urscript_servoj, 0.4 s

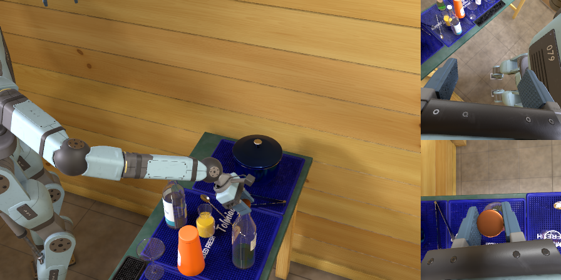R joints 66 62 -86 55 -121 38 50, 705 -779 297, 52 -39 -76, -61 -79 -1, 33. L joints 150 34 -124 127 1 33 -61, 357 24 721, -14 -76 -63, -99 17 2, 94. Torso joints 532. Camera 225 -1727 1475, 28 71 -65, 92 -38 -3
servoj([1.1554, 1.0827, -1.4940, 0.9653, -2.1177, 0.6597, 0.8739]) # right
rq_move(165) # right
servoj([2.6222, 0.5875, -2.1714, 2.2112, 0.0122, 0.5748, -1.0721]) # left
rq_move(0) # left
set_torso([0.532])

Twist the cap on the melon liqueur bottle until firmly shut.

servoj([1.1566, 1.0016, -1.4922, 0.8883, -2.2540, 0.8375, 1.1962]) # right
rq_move(191) # right
